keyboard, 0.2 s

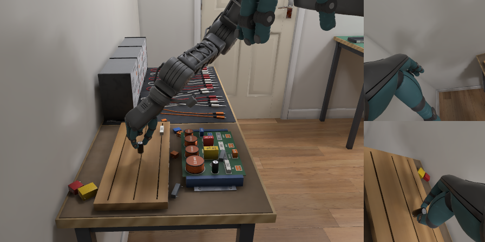R -124 441 727, -17 96 20, -79 -1 -62, 5, tips 15 32 124, 16 59 125, 7 44 67, -10 41 59. L 118 55 339, 0 100 0, 90 0 43, 96, tips 15 12 123, 21 -106 124, 4 -106 125, -13 -107 122. Base. Camera 514, 0 45 89, 100 1 0

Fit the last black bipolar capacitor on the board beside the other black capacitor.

R> x5 middle 0 0 -1
